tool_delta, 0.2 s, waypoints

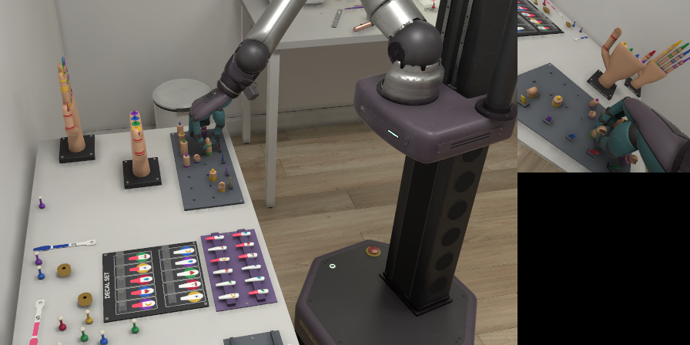R -115 825 1272, 0 100 0, -96 0 -28, 5, tips 13 35 124, 24 57 126, 6 53 124, -10 41 60, -22 41 54. Base. Camera 1629, 1 58 81, 100 -1 0

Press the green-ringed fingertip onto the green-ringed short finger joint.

R500499502500500500495t504518494i497486495m499494498r500500500l501500500 B500500500
